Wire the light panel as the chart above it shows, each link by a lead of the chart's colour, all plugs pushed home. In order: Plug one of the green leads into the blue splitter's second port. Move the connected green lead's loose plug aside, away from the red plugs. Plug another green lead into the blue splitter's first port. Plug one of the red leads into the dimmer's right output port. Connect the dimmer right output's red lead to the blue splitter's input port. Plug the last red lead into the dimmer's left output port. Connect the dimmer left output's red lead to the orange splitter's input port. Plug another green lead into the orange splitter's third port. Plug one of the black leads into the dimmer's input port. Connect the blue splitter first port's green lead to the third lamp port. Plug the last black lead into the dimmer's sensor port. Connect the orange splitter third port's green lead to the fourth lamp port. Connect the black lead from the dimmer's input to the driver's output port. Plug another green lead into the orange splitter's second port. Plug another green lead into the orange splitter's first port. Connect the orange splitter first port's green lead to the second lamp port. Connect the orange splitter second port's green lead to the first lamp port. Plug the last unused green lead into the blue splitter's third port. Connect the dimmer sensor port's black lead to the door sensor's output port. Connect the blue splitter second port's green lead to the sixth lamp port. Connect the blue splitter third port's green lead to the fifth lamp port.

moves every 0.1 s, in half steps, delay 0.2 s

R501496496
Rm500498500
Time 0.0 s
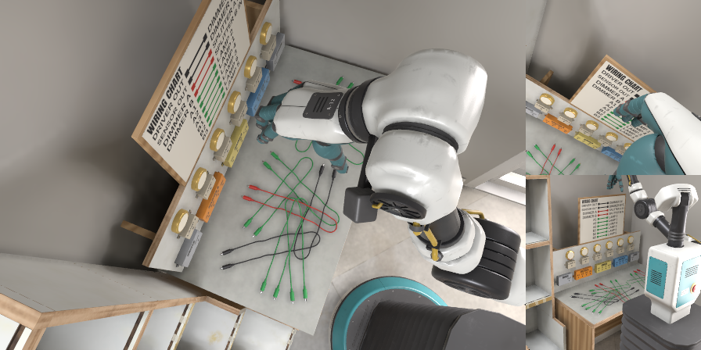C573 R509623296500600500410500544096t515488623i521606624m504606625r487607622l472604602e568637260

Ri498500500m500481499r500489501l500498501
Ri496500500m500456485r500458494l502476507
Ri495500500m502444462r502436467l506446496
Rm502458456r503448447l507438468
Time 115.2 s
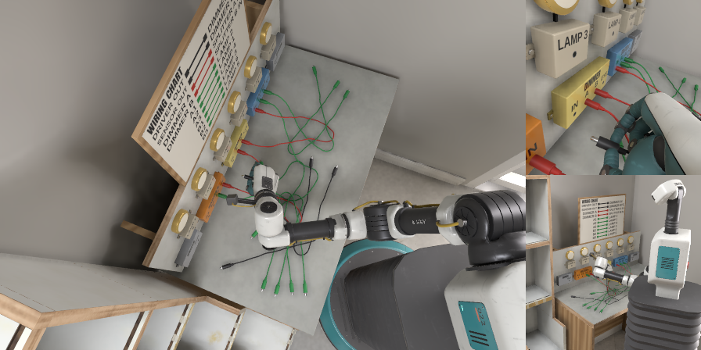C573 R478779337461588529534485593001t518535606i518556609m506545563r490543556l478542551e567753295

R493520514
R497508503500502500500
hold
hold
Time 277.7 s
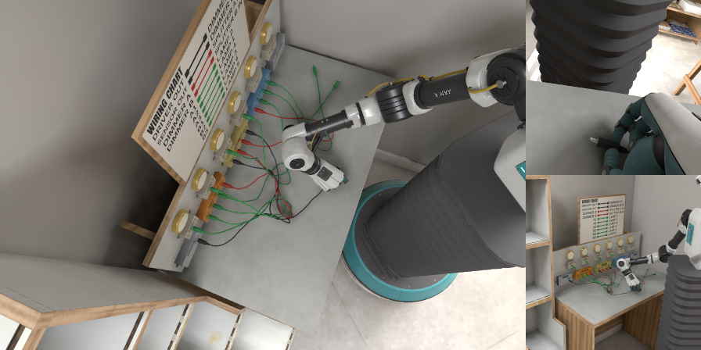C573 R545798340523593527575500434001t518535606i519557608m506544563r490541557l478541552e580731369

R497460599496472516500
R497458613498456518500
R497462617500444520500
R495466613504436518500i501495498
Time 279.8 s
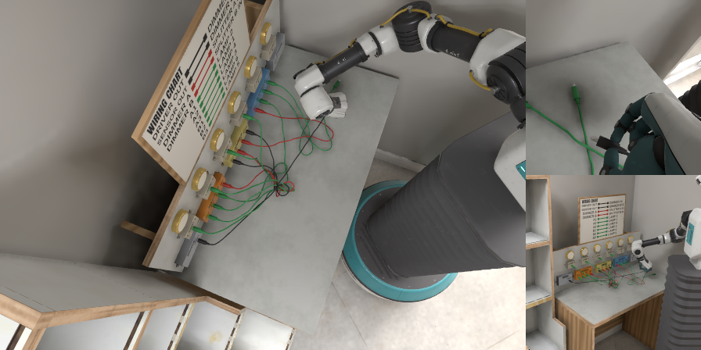C573 R537783398472592527592518533001t518535606i519557608m506545562r490543556l478542551e588704409

hold
R498496504
R500496498500500500500
hold
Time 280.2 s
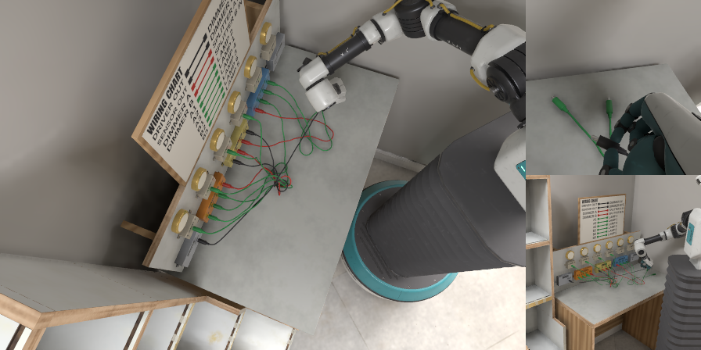C573 R536783405467591525584516551002t519535606i519557608m506545562r490543556l478542551e589699412

hold
R499498514500498500500
R495498529
R492498543500496500500i501495497
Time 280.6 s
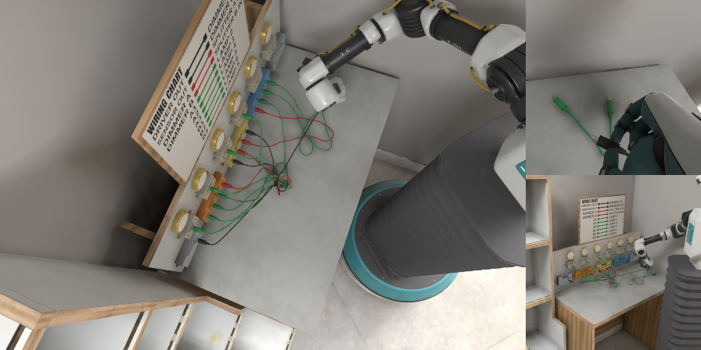C573 R535783406467591525584516551002t519535606i519557608m506545562r490543556l478542551e588699413

R490498545500494500500
R490496545500494500500
R492496539500494500500t499505498
R494496525
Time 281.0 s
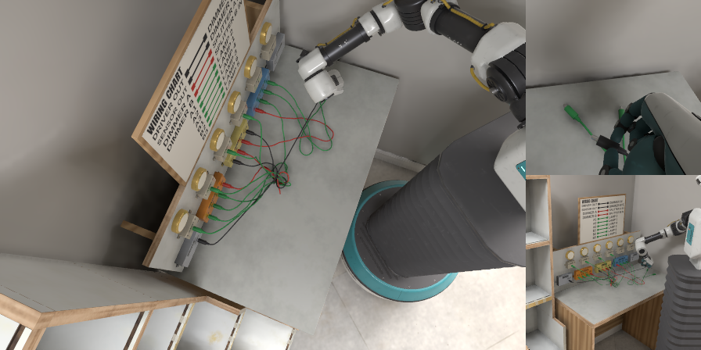C573 R534783414467591524583516554001t519534606i519557608m506545562r490543556l478542551e587693415

hold
hold
hold
R497496514
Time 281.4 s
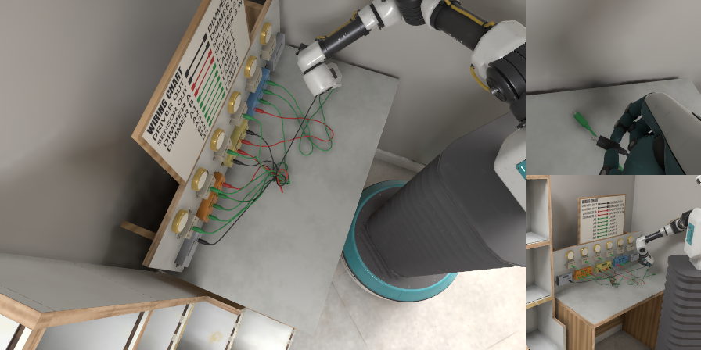C573 R533783417466591523582516555002t518534606i519556607m506545562r490543556l478542551e587691415

R493496533500502500500
R491496549t500506497
R489498553500502500500i500496498
R489498553500502500500t500507497i500495498
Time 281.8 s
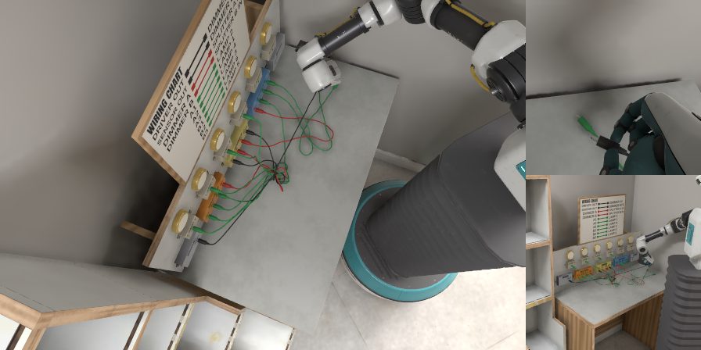C573 R532783422467591523582516554002t518534606i519556607m506545562r490543556l478542551e586690416

R491496549t501508496i501494497
R492496543500502500500t500509496i501493496
R495496535t501510495i502492495
R496496522t501511495i502491495
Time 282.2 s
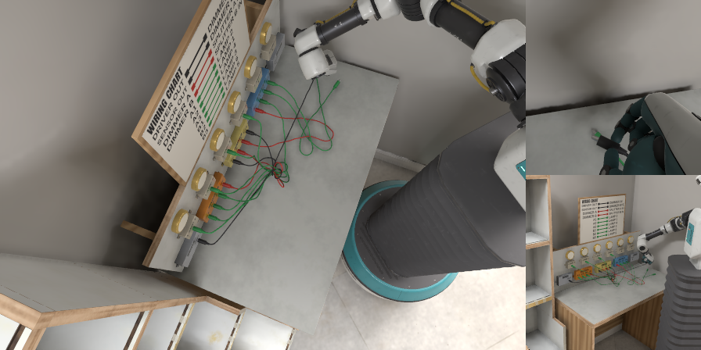C573 R530783432467591523583516553001t518535606i519556608m506545562r490543556l478542551e585688416

R499496508t501511494i502490495
Rt500508497i501493497l500500499
Rt500504498i500496498
hold
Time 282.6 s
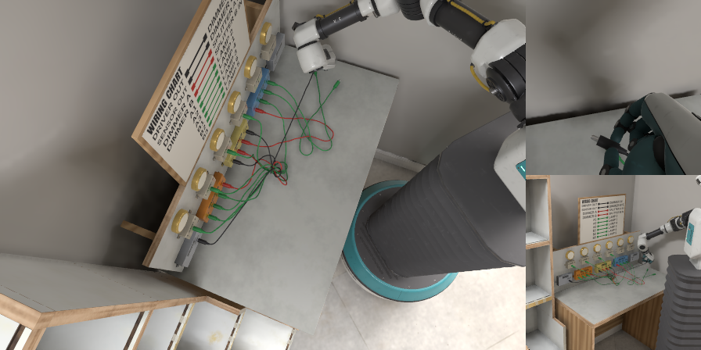C573 R529783435467591523583516553001t518535606i519556608m506545562r490543556l478542551e585688416

hold
Rt500506497
R500496504502498500500
R502498518506492497500
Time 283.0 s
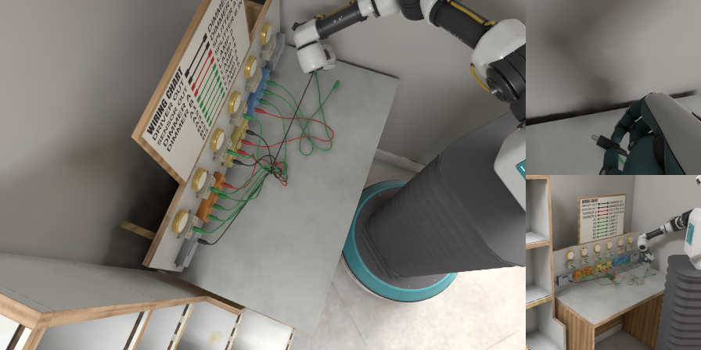C573 R529783435467591524583516553002t518534606i519556608m506545562r490543556l478542550e585688416

R498500522508484497500
R487504511508470497500
R469504489504458500500
R455504468502448504500
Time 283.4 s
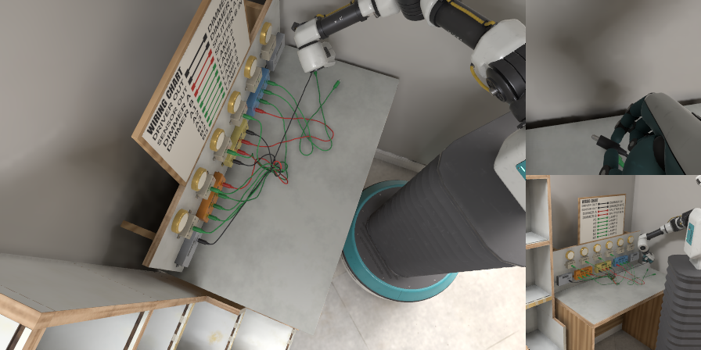C573 R528783438466591524578513561002t518534606i519557608m506545562r490543556l478542550e585688416

R448504459501446508500
R450504461501452510500i501495498
R453502468501460510500
R458498480499472510500
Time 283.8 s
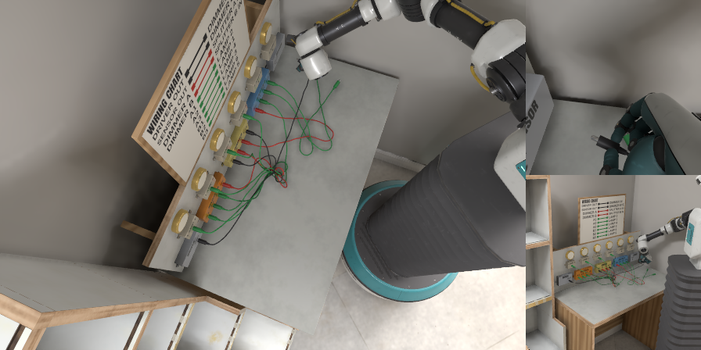C573 R519785432457590512554515583001t518535606i519557608m506545562r490543556l478542550e586689416

R467496489499482508500
hold
hold
hold
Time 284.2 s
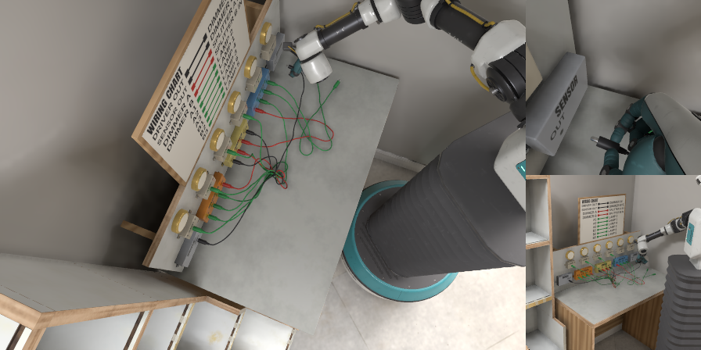C573 R513785429452587505541517589001t518535606i519557608m506545562r490543556l478542550e586691416

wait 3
R488498503500498502500
R478498506500496502500
R471498509
R471496509500496500500
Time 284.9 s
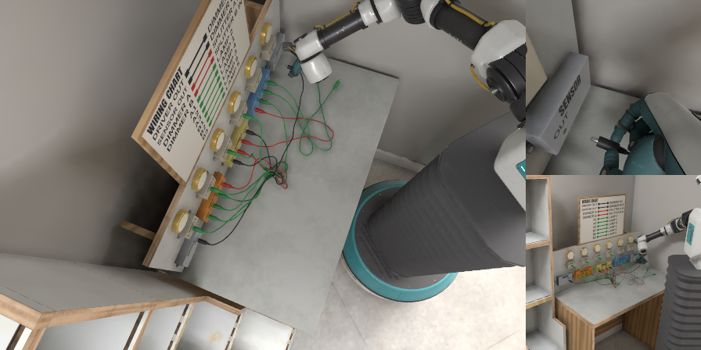C573 R511785430451587505541518590001t518535606i519557608m506545562r490543556l478542550e586692415

R475496508
R482496506
R488496503
R490494501
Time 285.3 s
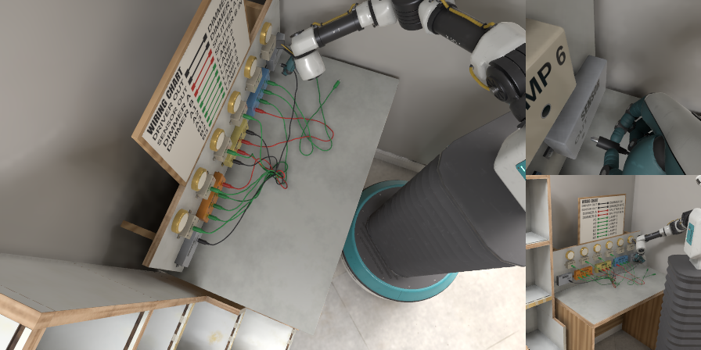C573 R506785431451587504539518590001t518535606i519557608m506545562r490543556l478542550e585695413

R490490501
R494486501
R494486501
Rt501507497i501494497
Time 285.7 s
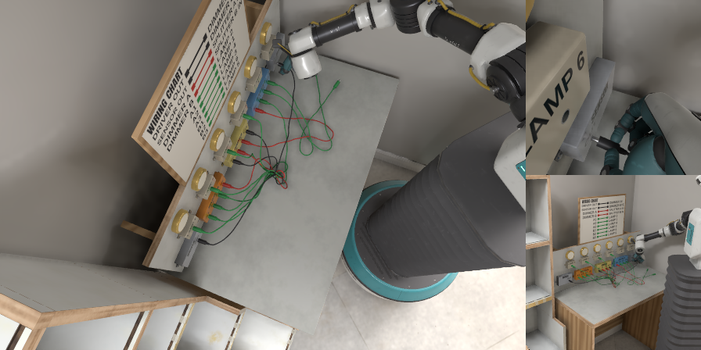C573 R505785432451587504539518590001t518535606i519557608m506545562r490543556l478542550e584695413

Ri501493496
Rt502509496i502492495
Rt502510495i502491494
R496494498t502516491i503485490m500499501l501500501
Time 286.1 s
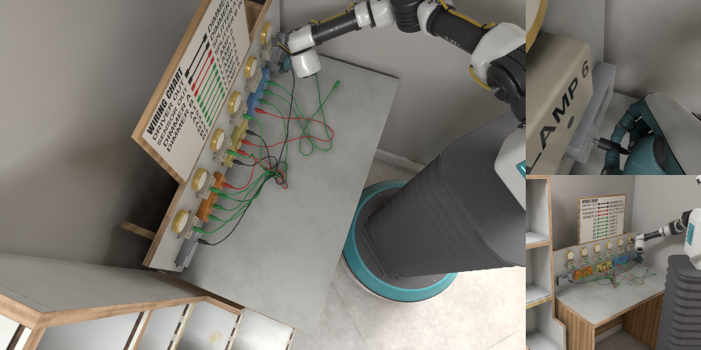C573 R504784432451587504539518590001t517535606i518557608m506545562r490543556l478542550e584694413

R492494501t503521487i504481486
R488494501i504480486
R484494502t504522486
R482494504i505479485m500501499
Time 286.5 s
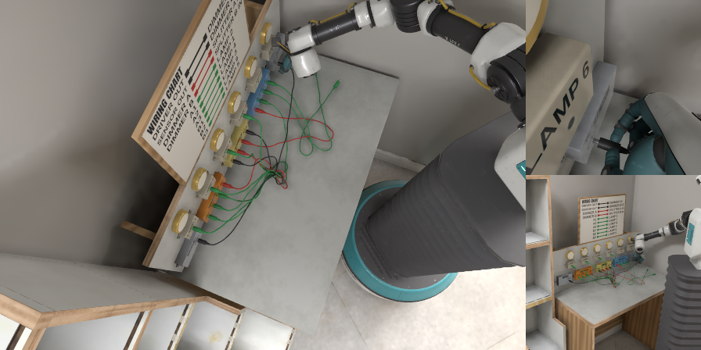C573 R504784432451587504539518590000t517536606i519557608m506545563r490543556l478542551e584695413

R480494504
R480494504
hold
R486496501
